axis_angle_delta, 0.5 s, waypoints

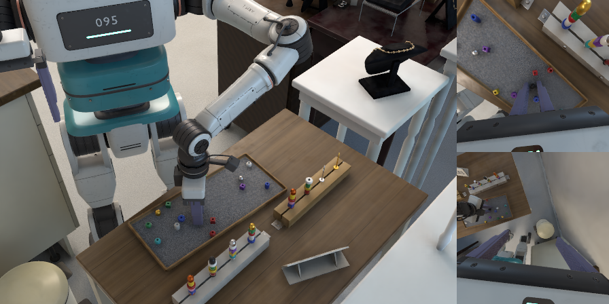R 425 -200 384, 0 0 -100, 0 -100 0, 128. L 453 112 19, 0 0 -100, 95 -31 0, 22. Camera 1153 -35 966, -66 21 -72, 30 95 0

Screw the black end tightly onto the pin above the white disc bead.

right rotation: -0.11 0.09 -0.99 0.1
left position: 0.0 0.0 0.3; gripper: 0.8
